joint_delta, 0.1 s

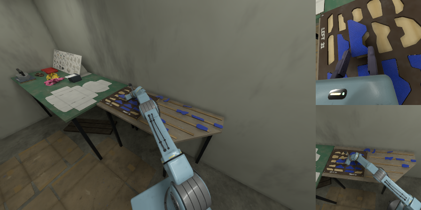R joints 0 72 -15 37 65 42 93, 919 22 57, 75 40 -53, 46 -89 -1, 44. Torso joints 420. Head -26 38. Camera 17 147 621, 71 -35 -62, -44 -90 0

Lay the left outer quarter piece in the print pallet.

R501502500497500501500497
